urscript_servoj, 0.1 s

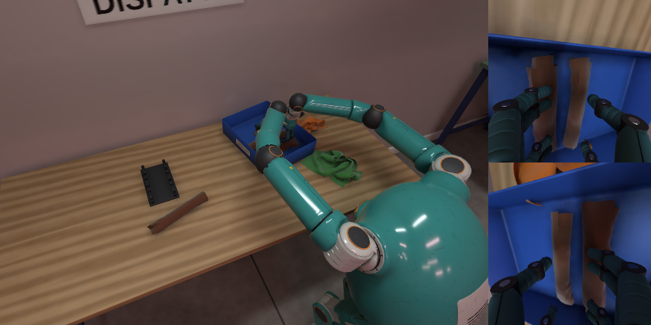R joints 111 34 -69 61 73 -82 -129, 692 -53 74, 35 0 -94, -94 -1 -35, 53, tips 0 -36 145, 12 34 147, -12 34 146. L joints 122 35 -92 60 -88 71 53, 691 49 76, 34 0 -94, 94 2 34, 53, tips 0 36 145, 12 -35 147, -12 -34 147. Torso joints 411. Base. Camera -85 678 977, 57 -39 -72, -56 -83 1
servoj([1.9344, 0.5991, -1.2097, 1.0702, 1.2757, -1.4312, -2.2544]) # right
rq_move(148) # right
set_thumb([0.000, -0.036, 0.145]) # right
set_index([0.012, 0.034, 0.147]) # right
set_middle([-0.012, 0.034, 0.146]) # right
servoj([2.1306, 0.6152, -1.6126, 1.0503, -1.5282, 1.2322, 0.9306]) # left
rq_move(148) # left
set_thumb([0.000, 0.036, 0.145]) # left
set_index([0.012, -0.035, 0.147]) # left
set_middle([-0.012, -0.034, 0.147]) # left
set_torso([0.411])
set_base([0.000, 0.000, 0.0000])

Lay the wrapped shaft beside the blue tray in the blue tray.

servoj([1.9208, 0.6235, -1.2085, 1.1403, 1.2783, -1.4492, -2.2144]) # right
rq_move(149) # right
set_thumb([0.000, -0.035, 0.145]) # right
set_index([0.012, 0.035, 0.147]) # right
set_middle([-0.012, 0.034, 0.147]) # right
servoj([2.1326, 0.6463, -1.6167, 1.1296, -1.5344, 1.2326, 0.9794]) # left
set_index([0.012, -0.034, 0.147]) # left
